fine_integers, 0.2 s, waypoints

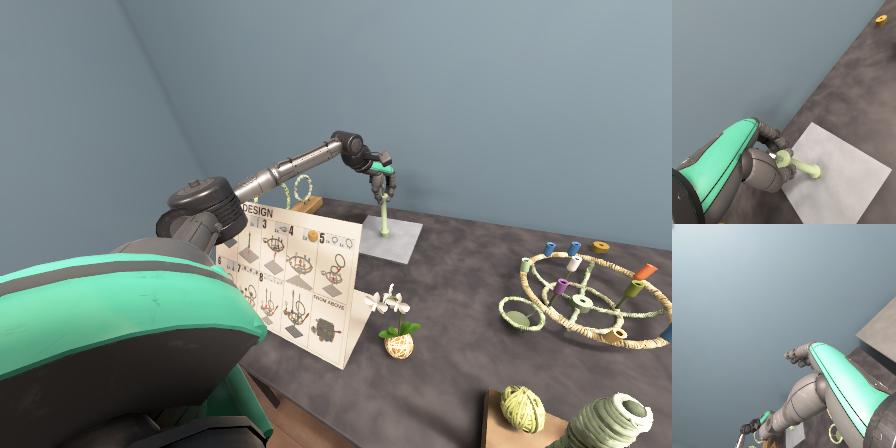R 470 -223 535, 12 99 4, 99 -12 -5, 96, tips 15 -12 123, 21 106 124, 4 106 125, -13 107 122, -28 104 102. L 633 471 155, -1 0 -100, -100 3 1, 8, tips 17 -34 124, 23 -57 124, 6 -57 124, -9 -40 58, -21 -40 53. Base. Head 48 28. Camera 151 68 523, 48 66 -57, 73 -67 -15
47040,-22276,53521,-12856,-10826,-12813,9600,1496,-1204,12306,2111,10564,12424,396,10632,12533,-1254,10667,12163,-2811,10437,10222,63296,47108,15454,21815,-22554,-148,826,1705,-3390,12407,2343,-5720,12415,599,-5712,12410,-948,-4016,5832,-2122,-4048,5298,0,0,0,8429,4809

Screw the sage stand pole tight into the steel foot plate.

47103,-22271,53496,-12860,-10821,-12809,9600,1492,-1200,12307,2113,10562,12425,393,10631,12533,-1256,10666,12164,-2812,10435,10223,63468,47111,15514,16778,-26544,-23,0,1511,-5176,11798,2240,-5226,12259,552,-5057,12156,-953,-4111,5668,-2081,-4064,5201,-1,-6,1,8415,4802
